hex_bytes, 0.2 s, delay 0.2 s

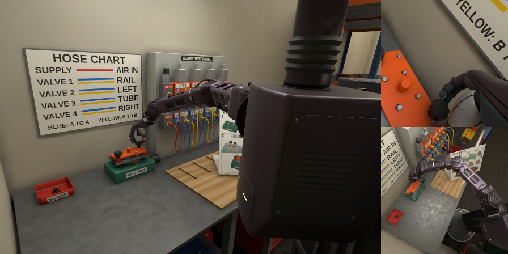R -225 375 924, 0 100 0, -89 0 46, 37, tips 12 15 104, 20 65 106, 6 64 105, -8 34 56, -18 33 50. Base. Camera 497, 1 30 95, 100 -4 0

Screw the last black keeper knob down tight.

7FF8057FE80280382AA917FF81F8008007D68007FA7E1800800800800800800800800800800
